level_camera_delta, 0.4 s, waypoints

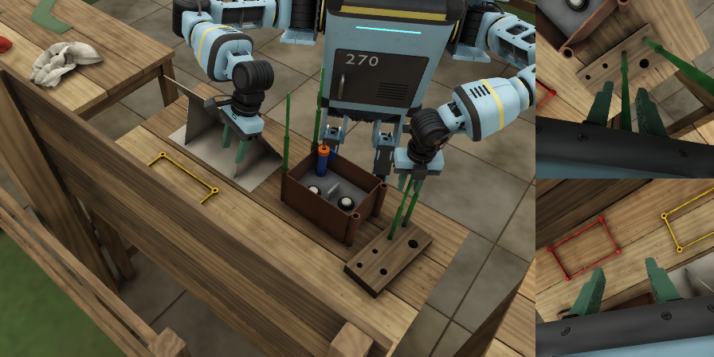R -87 802 776, -26 95 -17, -57 -1 82, 53. L 369 910 751, 1 100 0, 100 -1 -7, 30. Base. Camera 1195, 0 76 65, 100 0 0

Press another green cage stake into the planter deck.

R500500500 L500503500500501500500 B500500500
